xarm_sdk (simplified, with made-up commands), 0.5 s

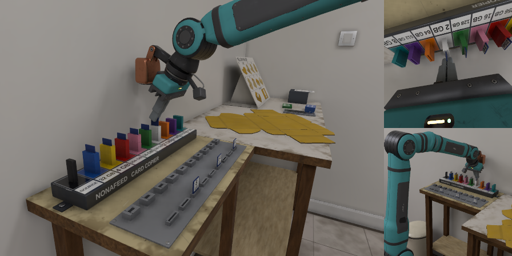R 774 -45 100, 50 1 -87, -1 100 1, 1. Camera 415 482 258, 41 -87 -29, -90 -44 4
arm.set_servo_cartesian([773.9, -44.7, 100.0, 179.6, 29.7, -179.8])
arm.set_gripper_position(7)

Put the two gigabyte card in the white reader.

arm.set_servo_cartesian([773.6, -44.8, 87.6, 179.6, 29.6, -179.8])
arm.set_gripper_position(0)
